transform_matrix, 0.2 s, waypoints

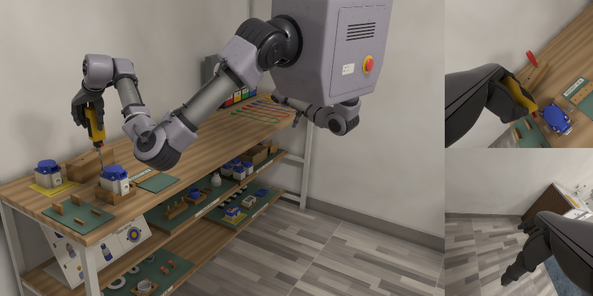R 392 -466 872, 4 -2 -100, -50 -87 0, 96, tips 15 -12 123, 26 105 124, 5 106 125, -16 106 122, -40 102 103. L 526 444 1041, -1 -4 -100, -100 -4 1, 35, tips 15 -22 124, 23 -72 125, 5 -72 125, -12 -66 121, -32 -66 109. Base. Camera -620 908 1455, 70 -60 -39, -65 -76 1
right matrix: 0.867 -0.497 0.043 0.392 -0.497 -0.868 -0.024 -0.466 0.049 0.000 -0.999 0.872; gripper: 0.096; thumb: 0.015 -0.012 0.123; index: 0.026 0.105 0.124; middle: 0.005 0.106 0.125; ring: -0.016 0.106 0.122; little: -0.040 0.102 0.103
left matrix: 0.042 -0.999 -0.012 0.526 -0.998 -0.042 -0.036 0.444 0.036 0.014 -0.999 1.041; gripper: 0.035; thumb: 0.015 -0.022 0.124; index: 0.023 -0.072 0.125; middle: 0.005 -0.072 0.125; ring: -0.012 -0.066 0.121; little: -0.032 -0.066 0.109
base: 0.000 0.000 0.000

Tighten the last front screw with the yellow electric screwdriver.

right matrix: 0.867 -0.497 0.042 0.392 -0.497 -0.868 -0.025 -0.467 0.049 0.000 -0.999 0.872
left matrix: 0.039 -0.999 -0.019 0.524 -0.999 -0.038 -0.035 0.444 0.034 0.020 -0.999 1.034; gripper: 0.020; thumb: 0.024 -0.074 0.097; index: 0.021 -0.041 0.113; middle: 0.005 -0.054 0.119; ring: -0.013 -0.060 0.119
